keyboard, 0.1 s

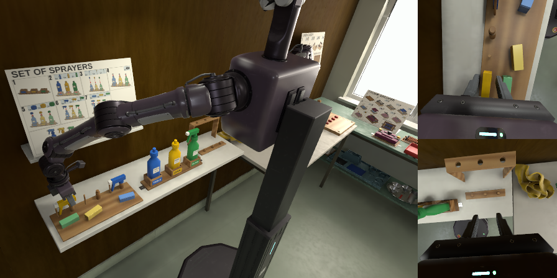R 190 638 1268, -13 98 13, 72 0 70, 40. L -455 818 727, 6 98 18, 71 9 -70, 38. Base. Camera 1691, 7 53 84, 99 -13 0

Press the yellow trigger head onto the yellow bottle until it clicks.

L> x38
